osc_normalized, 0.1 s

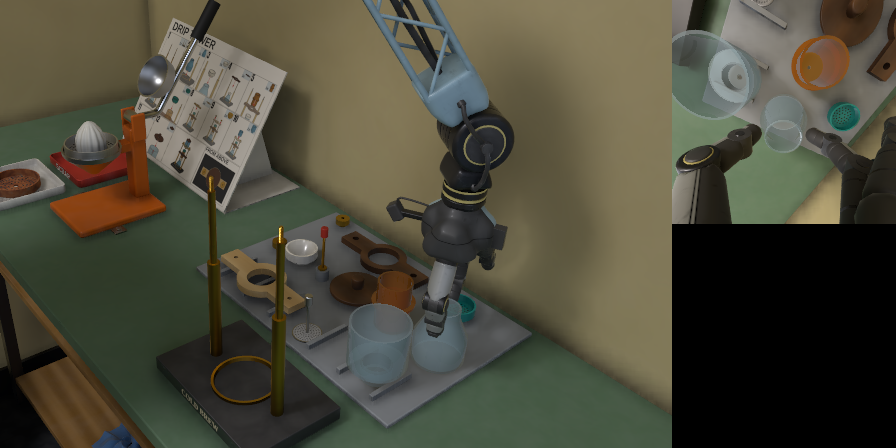R 849 21 106, -1 0 -100, 61 79 0, 60, tips 0 -43 176, 30 125 157, 0 40 178, -30 125 157. Base. Camera 448 -808 771, 23 83 -51, 97 -23 6

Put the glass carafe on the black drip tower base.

[0.000, 0.000, 0.000, 0.000, 0.000, 0.000, 0.34, 0.000, 0.000, 0.000, 0.000, 0.000, 0.000, 0.000, 0.000, 0.000, 0.000, 0.000, 0.000, 0.000, 0.000, 0.000]
